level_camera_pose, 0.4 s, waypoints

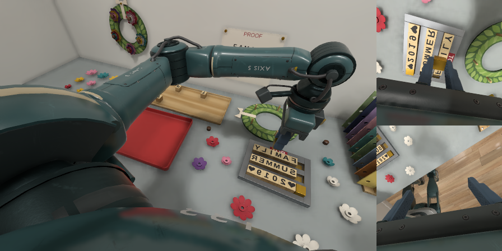R 393 103 -49, 0 100 0, 74 0 -67, 110. L 239 343 278, -1 100 0, 43 1 90, 23. Base. Head 42 46. Camera 1237, 0 71 70, 100 0 0
R598526238500600500574500433110 L560586320499600500543501590023 B500500500 E500500

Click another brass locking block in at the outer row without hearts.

L578591313499600500545500589000 E499500
